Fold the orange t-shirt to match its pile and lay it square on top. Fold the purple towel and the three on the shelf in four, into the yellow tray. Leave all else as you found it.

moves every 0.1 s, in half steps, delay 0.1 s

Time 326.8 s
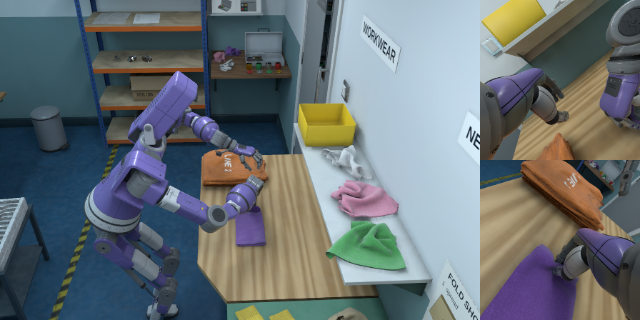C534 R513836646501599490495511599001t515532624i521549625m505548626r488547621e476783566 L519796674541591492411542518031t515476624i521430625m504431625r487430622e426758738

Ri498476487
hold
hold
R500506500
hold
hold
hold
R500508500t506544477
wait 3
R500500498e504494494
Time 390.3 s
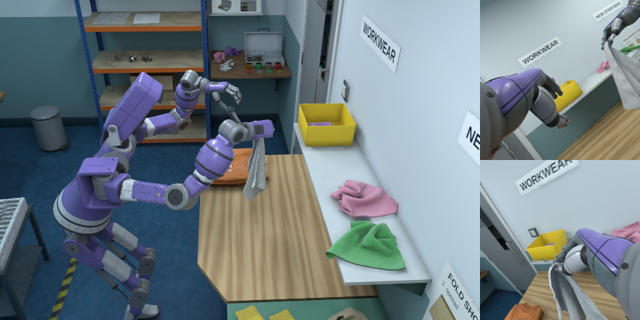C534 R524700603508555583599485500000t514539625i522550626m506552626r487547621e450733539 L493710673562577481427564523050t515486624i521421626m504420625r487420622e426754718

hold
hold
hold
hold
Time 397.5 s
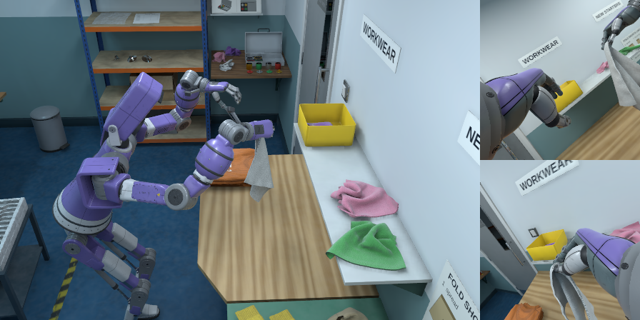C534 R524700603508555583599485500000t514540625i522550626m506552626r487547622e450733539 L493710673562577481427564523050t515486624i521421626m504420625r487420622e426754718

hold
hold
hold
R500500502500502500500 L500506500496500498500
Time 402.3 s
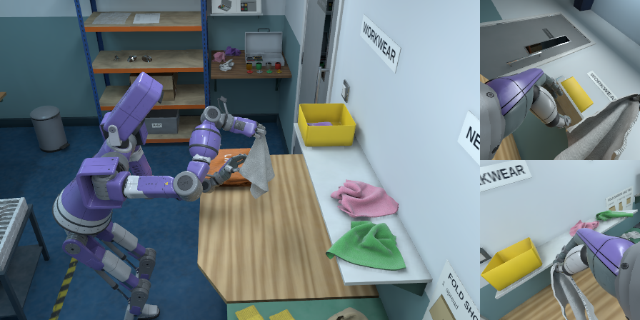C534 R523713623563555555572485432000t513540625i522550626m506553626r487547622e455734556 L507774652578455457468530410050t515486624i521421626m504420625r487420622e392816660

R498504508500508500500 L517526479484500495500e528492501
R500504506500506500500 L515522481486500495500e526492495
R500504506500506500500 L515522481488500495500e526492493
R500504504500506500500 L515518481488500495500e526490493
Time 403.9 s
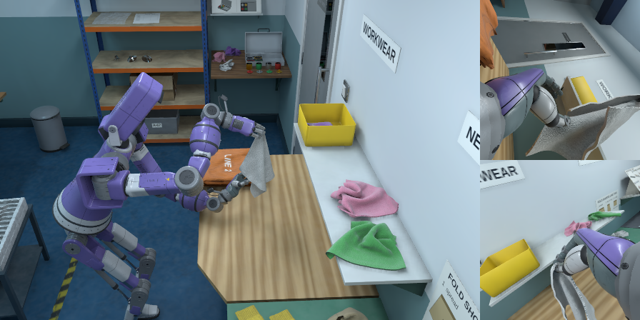C534 R523715626569555547564485425000t513540625i522550626m506553627r487547622e455733562 L515785642575440471471510405050t515486624i521421626m504420625r487420622e406811657

hold
hold
hold
hold
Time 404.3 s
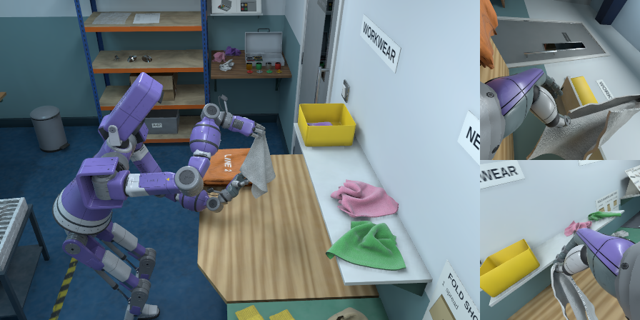C534 R523715626569555547564485425000t513540625i522550626m506553627r487547622e455733562 L515785642575440471471510405050t515486624i521421626m504420625r487420622e406811657

hold
hold
hold
hold
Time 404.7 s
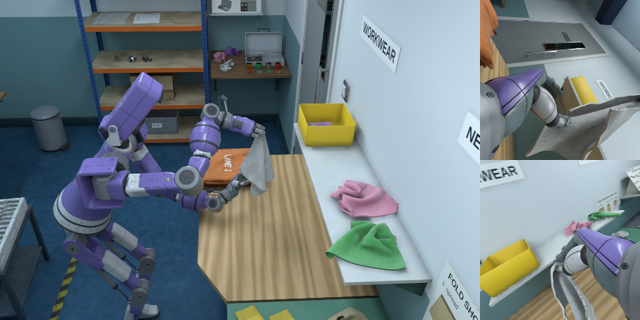C534 R523715626569555547564485425000t513540625i522550626m506553627r487547622e455733562 L515785642575440471471510405050t515486624i521421626m504420625r487420622e406811657

hold
L502494504t500495500i500505500m500504500r500505500
L506490510m500505500e505496512
L509484512t500495500i500506500m500505500r500505500e511494519
L512482511t500496500m500504500r500504500e513494517
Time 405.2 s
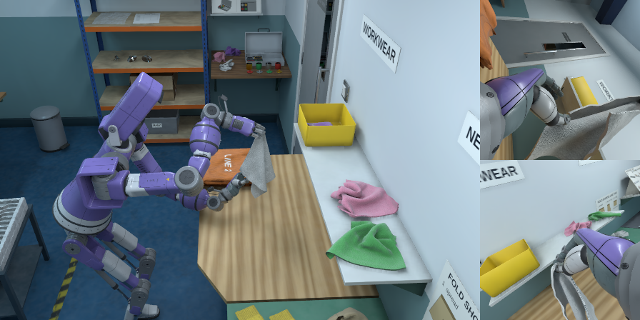C534 R523714626569555547564485425000t513540625i522550626m506553627r487547622e455733562 L515783643575440471471510405042t515482624i521425626m504424625r487424622e407811658

L516480507t500496500i500503500m500501500e516494507
L520480501t501487498i500508498m500504499e518490499
L524478493t500499500i500501500m500501500
L527478489i500498500
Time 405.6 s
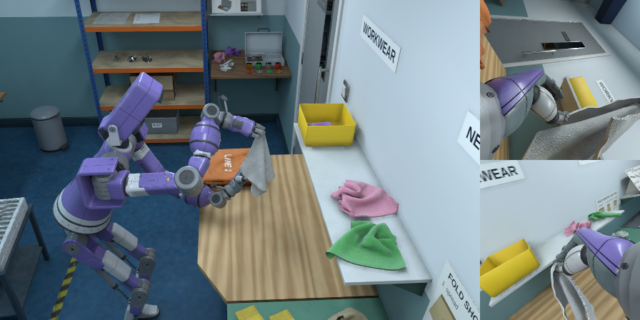C534 R523714626569555547564485425000t513540625i522550626m506553627r487547622e455733562 L519779644575440471471510405028t515473624i521432625m504428625r487428622e410809660

L531480489e532482495
L530480491e536478504
L530480495e534478504
L528482499
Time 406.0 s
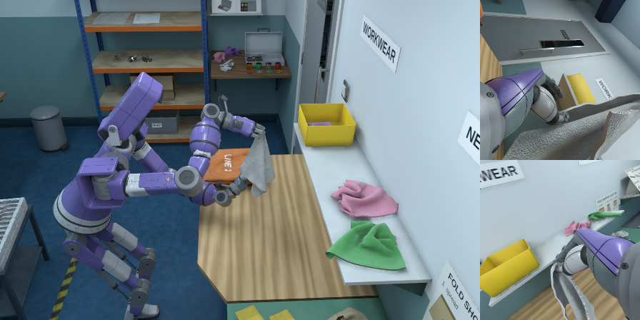C534 R523715626569555547564485425000t513540625i522550626m506553627r487547622e455733562 L525775642575440471471510405035t515478624i521429625m504428625r487428622e416805659

L526486499
L524488499
L520490499e524482505
L516492501e520484509
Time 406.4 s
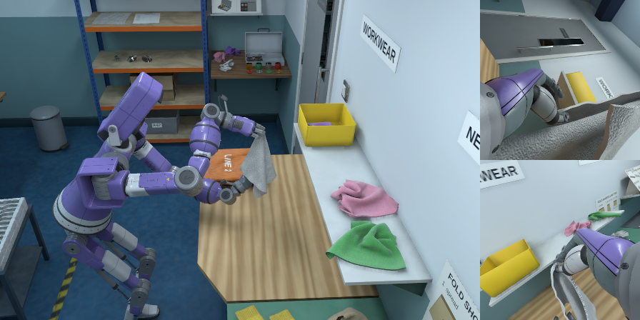C534 R523715626569555547564485425000t513540625i522550626m506553627r487547622e455733562 L530772642575440471471510405035t515478624i521429625m504428625r487428622e422801658

L510496502
hold
hold
hold
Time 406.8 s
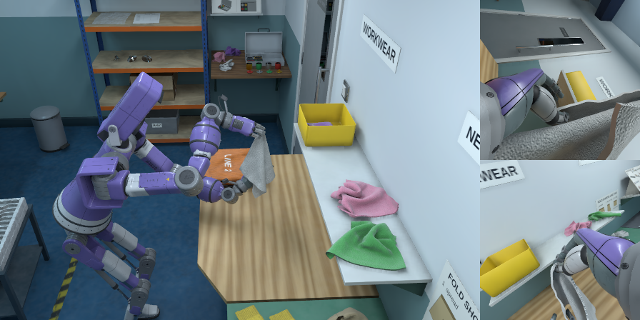C534 R523715626569555547564485425000t513540625i522550626m506553627r487547622e455733562 L532771642575440471471510405035t515478624i521429625m504428625r487428622e424799659

hold
hold
hold
hold
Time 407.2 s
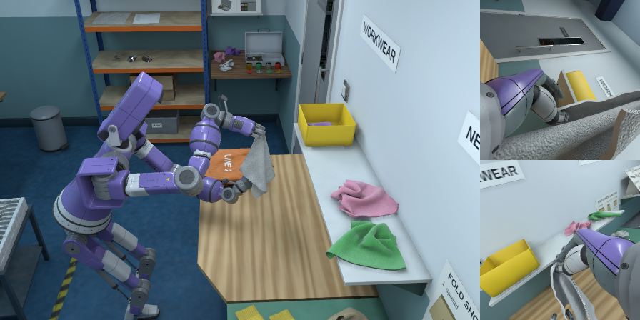C534 R523715626569555547564485425000t513540625i522550626m506553627r487547622e455733562 L532771642575440471471510405035t515478624i521429625m504428625r487428622e424799659

hold
hold
hold
hold
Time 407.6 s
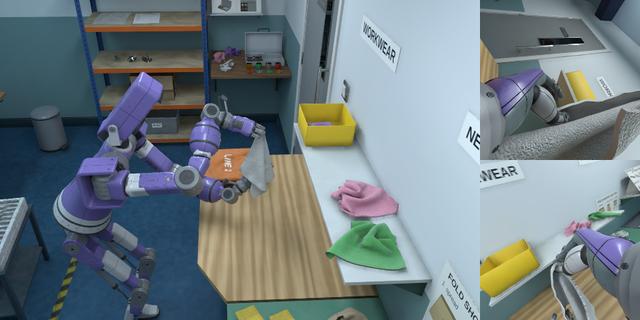C534 R523715626569555547564485425000t513540625i522550626m506553627r487547622e455733562 L532771642575440471471510405035t515478624i521429625m504428625r487428622e424799659

hold
hold
hold
hold
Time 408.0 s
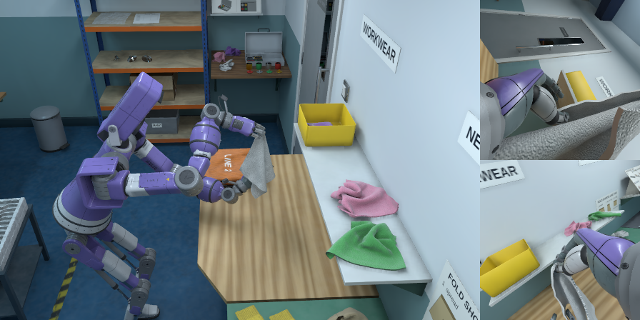C534 R523715626569555547564485425000t513540625i522550626m506553627r487547622e455733562 L532771642575440471471510405035t515478624i521429625m504428625r487428622e424799659

hold
hold
hold
hold
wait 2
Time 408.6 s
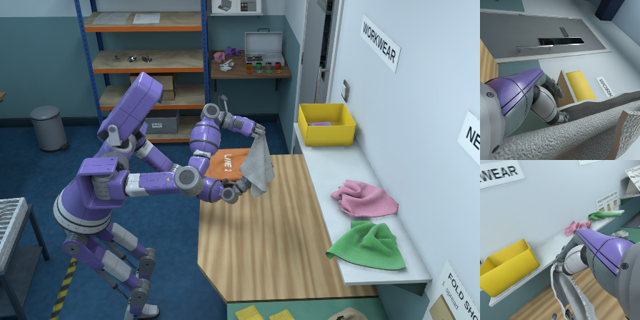C534 R523715626569555547564485425000t513540625i522550626m506553627r487547622e455733562 L532771642575440471471510405035t515478624i521429625m504428625r487428622e424799659

hold
hold
Lt500496500i500504500m500504500r500505500
L500500498t500495500i500505500m500505500
L500500496t500495500i500505500m500505500r500505500
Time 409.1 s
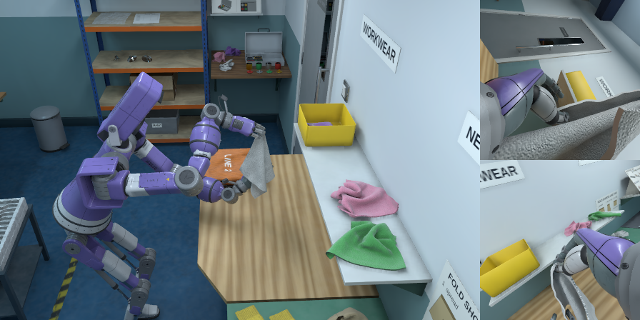C534 R523715626569555547564485425000t513540625i522550626m506553627r487547622e455733562 L532771642575440471471510405033t515477624i521429625m504429625r487429622e424799659

L500500494t500496500i500505500m500505500r500505500
Lt500496500i500505500m500505500r500505500
L500500496t500496500i500505500m500505500r500505500
L500498496t500496500i500505500m500505500r500505500
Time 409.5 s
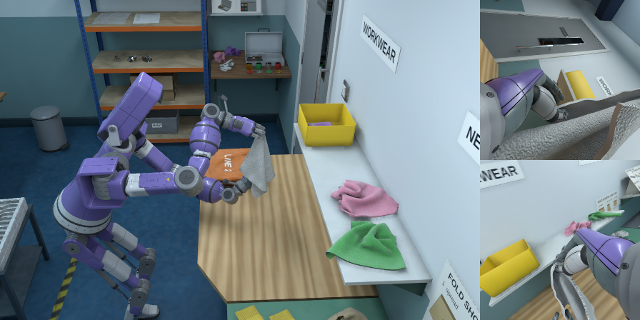C534 R523715626569555547564485425000t513540625i522550626m506553627r487547622e455733562 L532771641575440471471510405022t515472624i521435625m504435625r487435622e424799659

L498498496t500496500i500505500m500505500r500505500
L498500496t500496500i500505500m500505500r500505500
L500502496t500496500i500505500m500505500r500505500e504496504
L500500496t500496500i500505500m500505500r500505500e508494508
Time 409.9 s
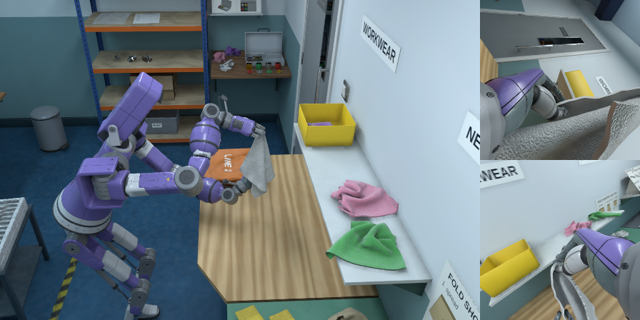C534 R523715626569555547564485425000t513540625i522550626m506553627r487547622e455733562 L532771641575440471471510405009t515467624i521442626m504442625r487442622e424799658

L500498498t500495500i500506500m500505500r500505500e506496508
L500498498t500495500i500506500m500505500r500506500
Lt500495500i500507499m500505500r500506500
Lt500493499m500506499
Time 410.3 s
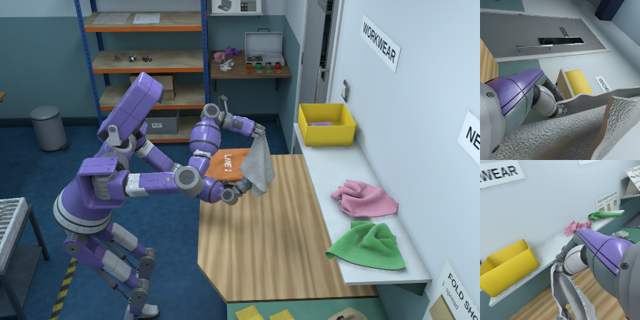C534 R523715626569555547564485425000t513540625i522550626m506553627r487547622e455733562 L532771640575440471471510405001t515464625i521447626m504448626r487449622e425798659

Lt501488496i499509497m500504498
Lt503472488i498517493m501508495
Lt505459478i497526487m501512492
Lt506456475i497527486m501513492
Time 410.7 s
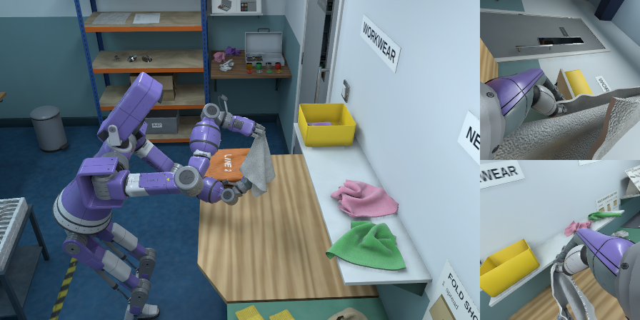C534 R523715626569555547564485425000t513540625i522550626m506553627r487547622e455733562 L532771640575440471471510405000t515463625i521450626m504449626r487453622e425798659

hold
hold
hold
hold
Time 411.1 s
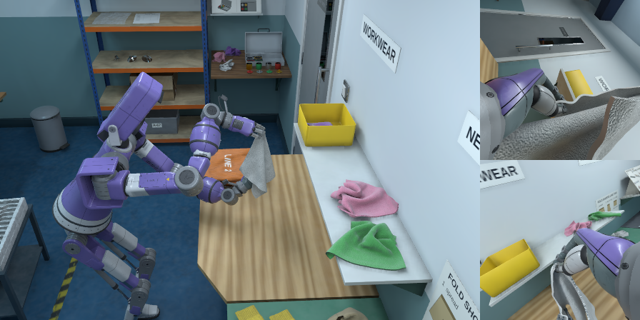C534 R523715626569555547564485425000t513540625i522550626m506553627r487547622e455733562 L532771640575440471471510405000t516463625i521450625m506450625r487453622e425798659

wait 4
R496502494500498498500 L498500502504500502500
R495504488498496498500 L494500506508502502500
R493508484498494498500 L490500508510502504500
R493508484500492496500 L488498507512502505500
R491508482500490496500 L488498507514504505500
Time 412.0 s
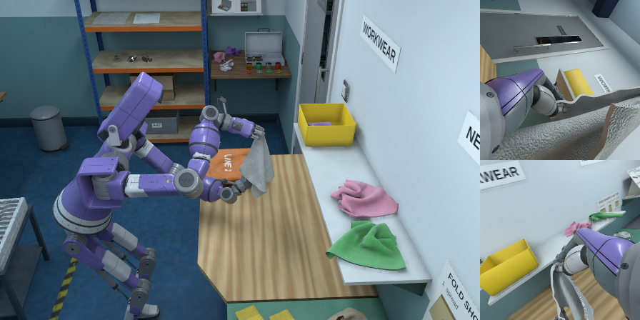C534 R522715624568555549566484426000t513540625i522550626m506553627r487547622e455735558 L531771641576443468470513406000t516463625i521450626m506450625r487453622e423800662

R491510478498490496500 L488498507516504505500
R489510477498490494500 L486498509516504505500
R489514475500488494500 L486498509518504507500
R489514473500488494500 L484498509518504507500
